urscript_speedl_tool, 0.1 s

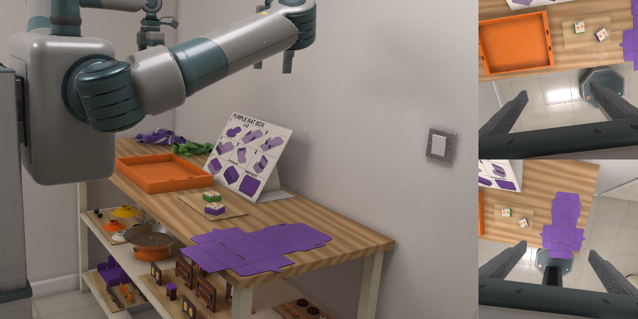R 98 102 1435, 0 100 0, 54 0 -84, 128. L -299 196 1757, 0 100 0, 54 0 -84, 128. Base. Camera 1482, 1 25 97, 100 -6 0

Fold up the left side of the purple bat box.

speedl(in_tool([0.001, 0.009, 0.000, 0.00, 0.00, 0.00]), a=5) # right
rq_move(0) # right
speedl(in_tool([0.001, 0.008, -0.003, 0.00, 0.00, 0.00]), a=5) # left
rq_move(0) # left
set_base([0.000, 0.000, 0.00])
